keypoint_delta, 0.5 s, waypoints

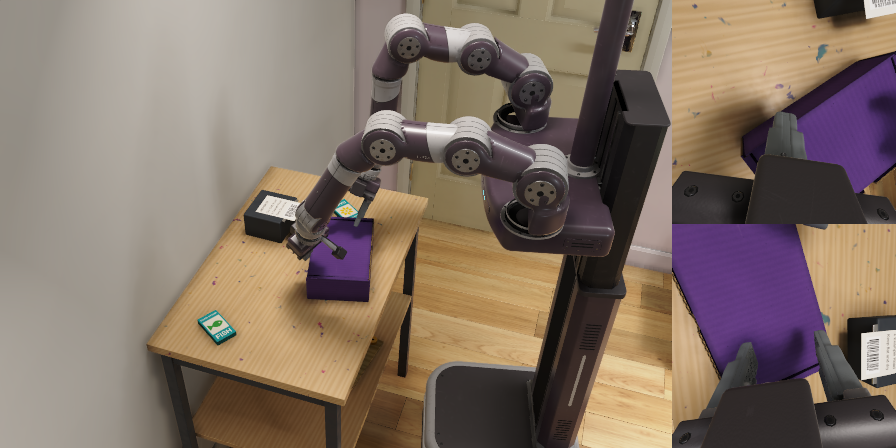R 11 1269 1526, -40 89 -24, -91 -35 22, 60. L -91 1295 1409, -13 90 41, 71 -21 68, 0. Base. Camera 1403, -1 65 76, 100 1 0

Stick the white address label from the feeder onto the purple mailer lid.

R476536594406462480441408477 L545470516506516464498508473 B500500500
